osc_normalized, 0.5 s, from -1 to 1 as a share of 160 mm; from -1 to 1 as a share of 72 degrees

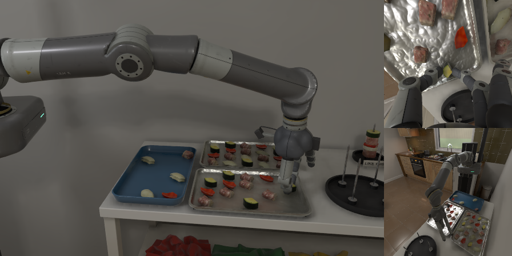R 843 -87 34, 8 10 -99, 64 76 13, 18, tips 0 -23 176, 30 112 167, 0 18 178, -30 113 166. Base. Camera 456 -827 491, 14 93 -35, 99 -15 -1

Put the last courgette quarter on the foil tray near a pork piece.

[0.001, 0.001, 0.000, 0.000, 0.000, 0.000, 0.76, 0.000, -0.023, 0.005, 0.000, -0.037, 0.028, 0.000, 0.030, 0.007, 0.000, 0.000, 0.000, 0.000, 0.000, 0.000]
